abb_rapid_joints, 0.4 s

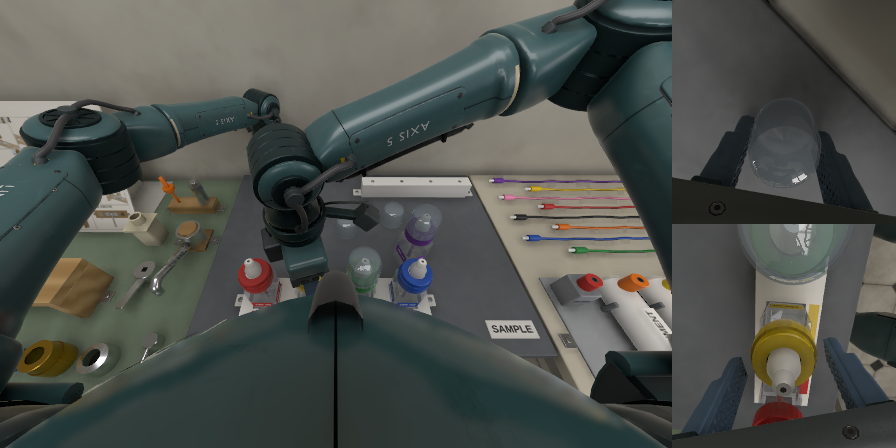R joints 106 5 -101 116 -80 75 1, 282 46 132, 1 0 -100, -96 -29 -1, 66. L joints 85 16 -103 49 -84 76 -118, 609 156 29, 1 0 -100, 49 -87 1, 50. Torso joints 361. Base. Head 0 52. Camera 105 0 482, 62 0 -79, 0 -100 0
T_ROB_R: MoveAbsJ [105.8,4.9,-101.2,115.7,-80.2,74.8,1.0], vmax, fine, tool0;
T_ROB_R: g_MoveTo 65.8;
T_ROB_L: MoveAbsJ [85.3,16.4,-102.9,49.5,-84.2,75.8,-118.0], vmax, fine, tool0;
T_ROB_L: g_MoveTo 50.1;
Set_torso [360.7];
Set_base [0.0,0.0,0.0];
Set_head [0.0,51.9];

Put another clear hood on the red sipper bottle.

T_ROB_R: MoveAbsJ [110.1,11.8,-94.1,114.0,-72.5,82.3,-12.5], vmax, fine, tool0;
T_ROB_R: g_MoveTo 72.9;
T_ROB_L: MoveAbsJ [93.0,29.2,-102.4,74.9,-84.7,79.7,-112.9], vmax, fine, tool0;
T_ROB_L: g_MoveTo 47.5;
Set_head [-0.2,51.9];
